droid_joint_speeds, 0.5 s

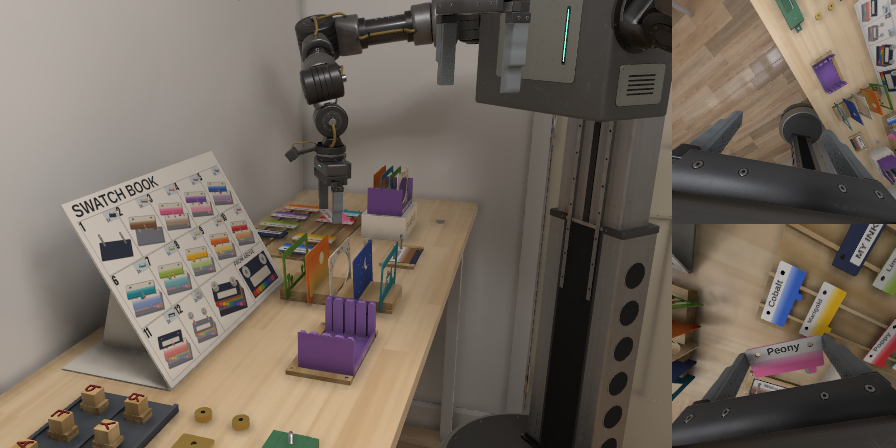R joints 83 37 -109 109 -70 -13 -10, 454 -258 103, 0 0 -100, -17 -99 0, 100. L joints 135 32 -133 89 -75 37 138, 551 349 440, 0 0 -100, 0 -100 0, 110. Torso joints 856. Base. Camera 1027 947 494, -42 -86 -30, -90 44 0

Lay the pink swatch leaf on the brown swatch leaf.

[0.00, -0.26, -0.17, 0.48, -0.01, -0.25, 1.42, 0.12, 0.00, 0.00, 0.00, 0.00, 0.00, 0.00, 0.00, 0.00, -0.001, 0.000, 0.000, 0.000]
